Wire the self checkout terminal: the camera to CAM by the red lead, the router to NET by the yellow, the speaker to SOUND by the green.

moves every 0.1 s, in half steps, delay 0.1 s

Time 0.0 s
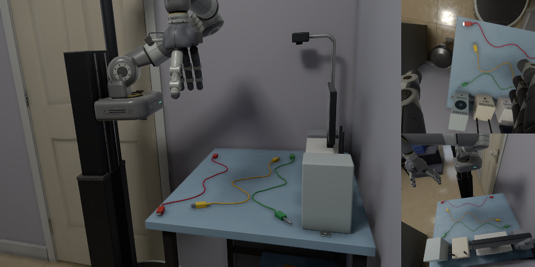C514 R487529496500600500519500598152t500408676i530590678m500590678r470590678e510475591

hold
Ri500503499r500503499
Ri500513494r500513494
Ri500520490r500520490
Ri500528483r500528483
Ri500522485r500522485
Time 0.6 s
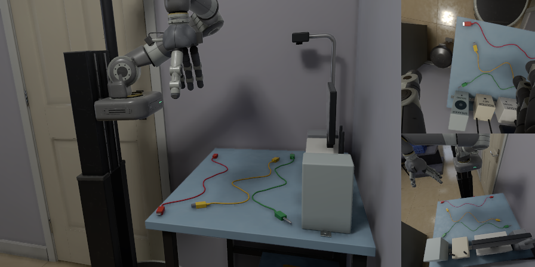C514 R487529496500600500519500598152t500408676i530610668m500590678r470610668e510475591

Ri500512491r500512491
Ri500506495r500506495
Ri500503497r500503497
Rt500501500m500499500
R511500512t500509500i500502498m500491500r500502498
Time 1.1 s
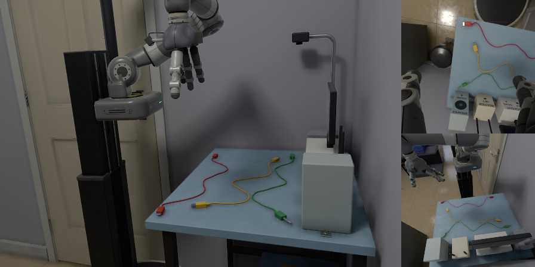C514 R488529496500600500519500598152t500408676i530621660m500589678r470621660e510475591

R526500533t500512500m500488500
R542500554t500511499m500489499
R556498570t500509499m500490499
R553500564t500508500m500489500
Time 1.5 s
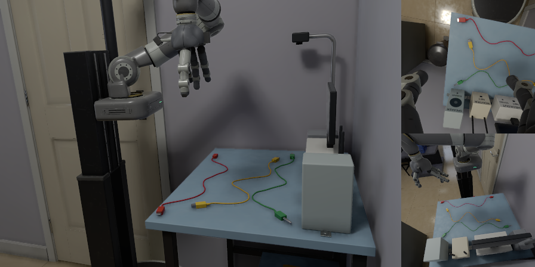C514 R498528509500600499519501598128t500422676i530622660m500574678r470622660e511478603

R536500545t500507500m500488500
R520500524t500507500m500488500
Rt500507500m500488500
Rt500507500m500488500
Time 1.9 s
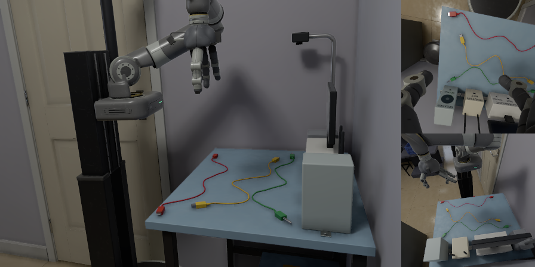C514 R501528514500600500519500598106t500430676i530622660m500559678r470622660e511480610

Rt500508500m500488500
Rt500509500m500488498
Rt500509500m500488493 B500500503
Rt500510499m500488487 B500500512
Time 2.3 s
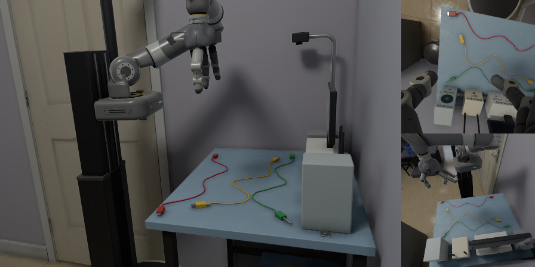C514 R502528514500600500519500598081t500439676i530622660m500543674r470622660e511479610

Rt500510500m500487485 B500500525
R500500502t500510500m500489489 B500500538
R501500504t500509498m500490494 B500500548
Rt500511491m500493498 B500500556
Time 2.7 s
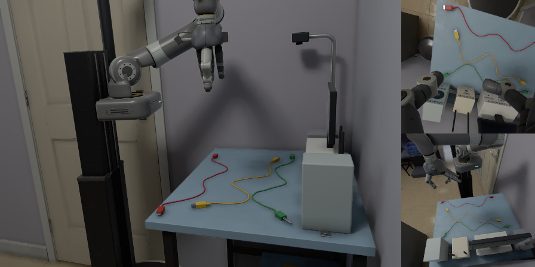C514 R512529527500600500506500600056t500450675i530622660m500529660r470622660e509479621

R500500502t500512487 B500500564
Rt500512484 B500500570
Rt500512489 B500500573
Rt500509494 B500500575
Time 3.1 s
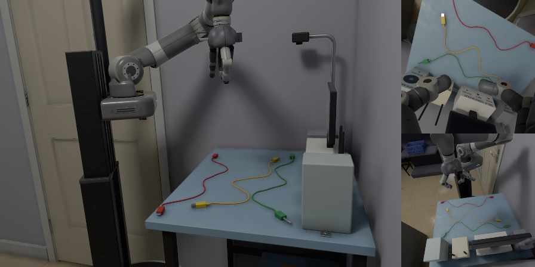C514 R523529548500600500487500599038t500464660i530622660m500526660r470622660e502479642

Rt500507498 B500500575
R500500500t500498503m500499500 B500500572
Rt500498502i500501499m500492497r500501499 B500500567
Rt500503500i500504496m500499500r500504496 B500500561
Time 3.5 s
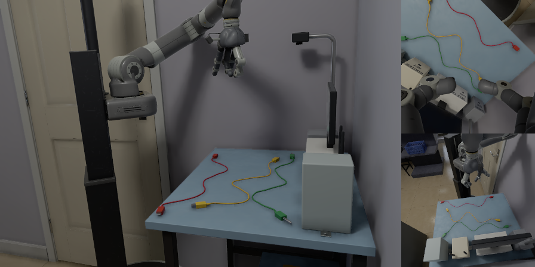C514 R532529575500600500465500594033t500468659i530622660m500524659r470622660e489480662

Rm500501501 B500500553
B500500544
R500500498 B500500533
R501500496m500501500 B500500521
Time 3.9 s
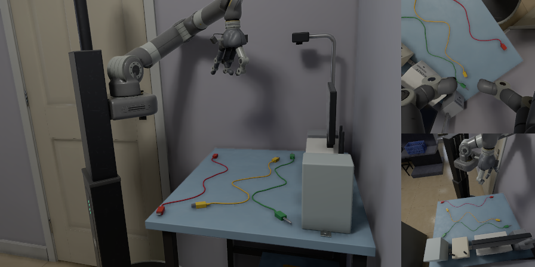C514 R534529592500600500453500588030t500472658i530622660m500525660r470622660e480480673

B500500508
hold
R500500498
hold
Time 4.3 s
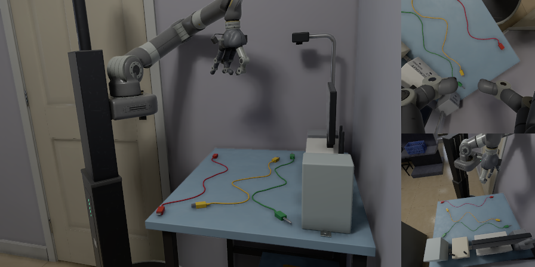C514 R534529594500600500451500587030t500472658i530622660m500525660r470622660e479479673

hold
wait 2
R498500500
R496500499498498500500
R493502497497496503500
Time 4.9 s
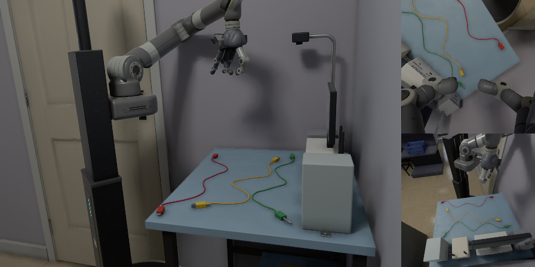C514 R533529593500600499451500587030t500472658i530622660m500525660r470622660e479480673

R489502496497494503500
R487502497497490505500e489490504
R483502496495490505500e486488503
R480502494493488506500e485490505
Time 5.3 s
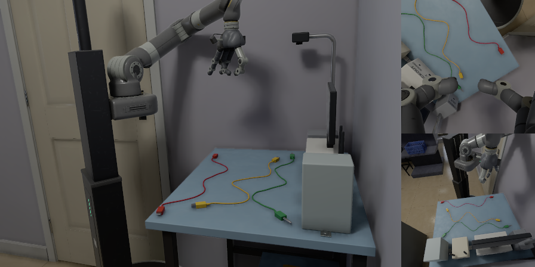C514 R530529592497600496445501584030t500472658i530622660m500525660r470622660e477478674

R478504492493486508500e483490508
R476504493491484508500e481490508
R473504489490482508500e479490509
R471502490490480510500e477490509
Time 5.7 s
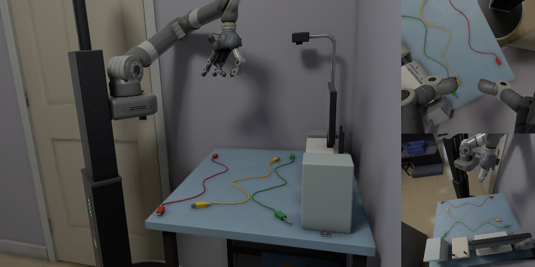C514 R526530591493599490437503577030t500472658i530622660m500525660r470622660e472476676

R471502488490478512500e475488509
R470502486488476513500e473486510
R468502484488472513500e470486511
R466502483487470515500e468486511
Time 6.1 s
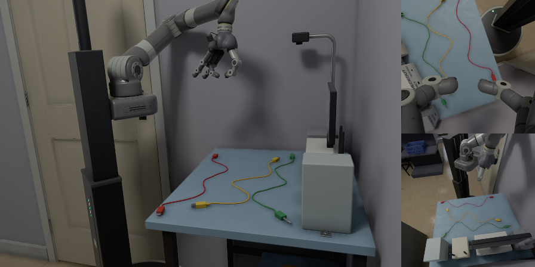C514 R518531587486597479421502562030t500472658i530622660m500525660r470622660e466473678

R468502482487468515500e465484510
R469500480487466517500e463484510
R471498478485464517500e463484508
R473498479486462519500e459482509
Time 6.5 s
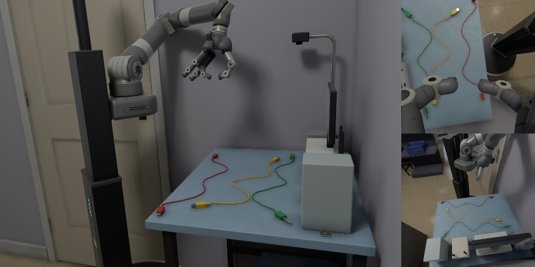C514 R511531582482592465408496539030t500472658i530622660m500525660r470622660e458468680

R475496477484460520500e459482507
R478494474484456522500e457482507
R484492475483454524500e458482505
R490492473483452524500e456484503
